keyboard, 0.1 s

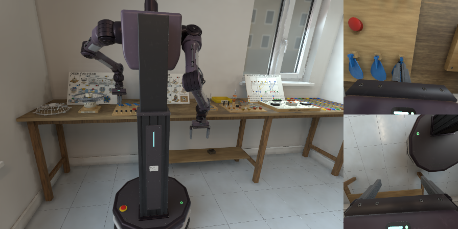R 211 542 1150, 0 100 0, -99 0 -15, 110. L -421 392 1444, 0 100 -5, -99 0 -15, 2. Base. Camera 1184, 1 31 95, 100 -3 0

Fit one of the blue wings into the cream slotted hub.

L> r4 x2
